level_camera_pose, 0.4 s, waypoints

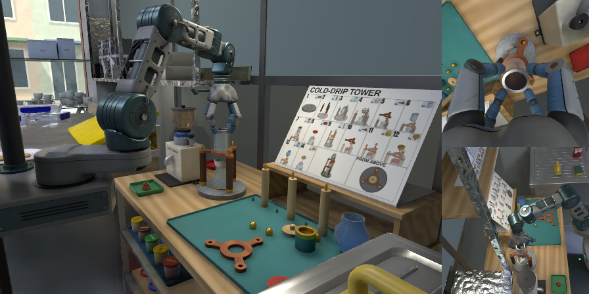R 4 187 1116, 0 100 0, 61 0 79, 62, tips 0 -41 157, 41 0 157, 0 40 157, -40 0 157. Base. Camera 1192, 0 23 97, 100 0 0
R501547529500600500561500579062t500500500i500500500m500500500r500500500 B500500500

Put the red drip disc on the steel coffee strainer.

R503539516500600500562500578072t500495500i505500500m500506500r494500500
